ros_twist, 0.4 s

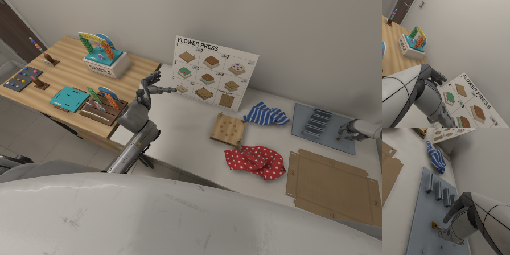R 584 -665 45, 19 -17 -97, 66 75 0, 7, tips 16 34 135, 17 67 136, 7 47 80, -11 43 71. L 570 213 250, 74 -63 -23, -62 -78 10, 104, tips 9 10 133, 25 -112 135, 6 -113 135, -11 -113 131. Base. Camera 117 10 736, 46 9 -88, 19 -98 0

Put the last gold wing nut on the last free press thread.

right_twist: {linear: {x: 0.004, y: -0.005, z: -0.040}, angular: {x: 0.00, y: 0.00, z: 0.00}}
right_gripper: {position: 0.004}
right_thumb: {thumb_x: 0.000, thumb_y: 0.008, thumb_z: 0.000}
right_index: {index_x: 0.000, index_y: -0.005, index_z: 0.001}
right_middle: {middle_x: 0.000, middle_y: 0.000, middle_z: 0.000}
right_ring: {ring_x: 0.000, ring_y: 0.000, ring_z: 0.000}
left_twist: {linear: {x: 0.000, y: 0.000, z: 0.000}, angular: {x: 0.00, y: 0.00, z: 0.00}}
left_gripper: {position: 0.104}
left_thumb: {thumb_x: 0.000, thumb_y: 0.000, thumb_z: 0.000}
left_index: {index_x: 0.000, index_y: 0.000, index_z: 0.000}
left_middle: {middle_x: 0.000, middle_y: 0.000, middle_z: 0.000}
left_ring: {ring_x: 0.000, ring_y: 0.000, ring_z: 0.000}
cmd_vel: {linear: {x: 0.000, y: 0.000}, angular: {z: 0.000}}
